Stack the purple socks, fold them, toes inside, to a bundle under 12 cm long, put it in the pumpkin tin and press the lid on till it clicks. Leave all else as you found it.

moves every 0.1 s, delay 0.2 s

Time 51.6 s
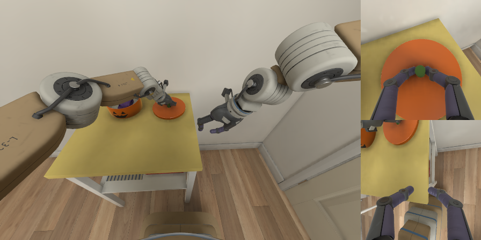C546 R525586322467590527594533502030t500477646i500523646e598505289 L484610389520579558595500469012t500514645i500485646e445538301 E500546

L490469493500498500500
L487464493500497500500
L483465493500496500500
L479468494500495500500
L470474495499492500500
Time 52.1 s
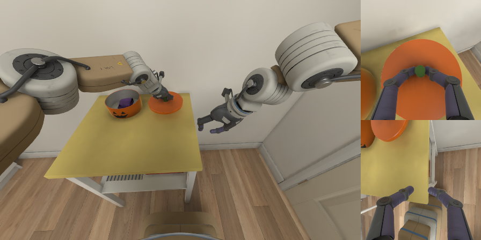C546 R525586322467590527594533502030t500477646i500523646e598505289 L480597388518579559596500472012t500514645i500485646e438528301 E500546

L462482496499490500500
L456490498500489500500
L454495498500488500500
L453497499500488501500
L456498499500488501500
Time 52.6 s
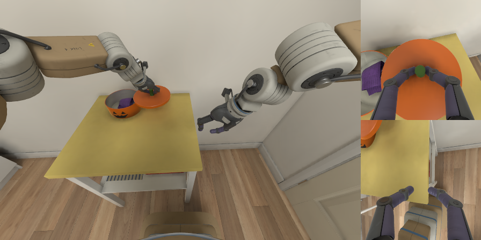C546 R525586322467590527594533502030t500477646i500523646e598505289 L459588386506579561600500490012t500514645i500485646e424519299 E500546

L462498499500490500500
L472499498500493500500
L484499498500496500500
hold
hold
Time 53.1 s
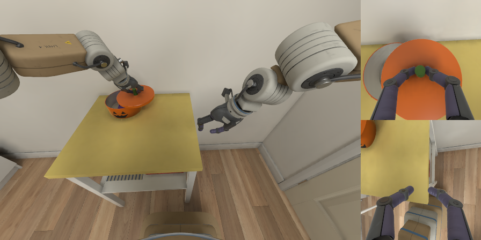C546 R526586322467590527594533502030t500477646i500523646e598505289 L442588386497579561600500506012t500514645i500485646e416518298 E500546

hold
L500498499
L498498499
L491499500
L482499502
L473500504
